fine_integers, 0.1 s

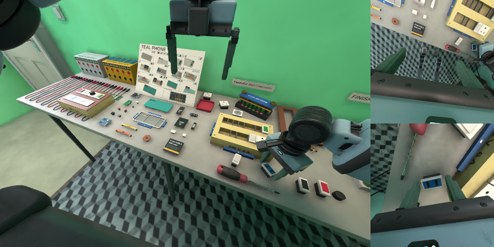R 494 -203 34, 0 0 -100, 85 53 0, 55. L 514 71 332, 0 0 -100, 0 -100 0, 110. Base. Head 15 44. Camera 206 21 458, 70 19 -69, 26 -97 0
49370,-20321,3391,15201,27481,-25,5520,51394,7103,33227,31414,0,-3,11000,0,0,0,2618,7664

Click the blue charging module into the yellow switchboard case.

49370,-20321,3390,15203,27477,-23,1520,51399,7105,33218,31414,1,-5,11000,0,0,0,2610,7665
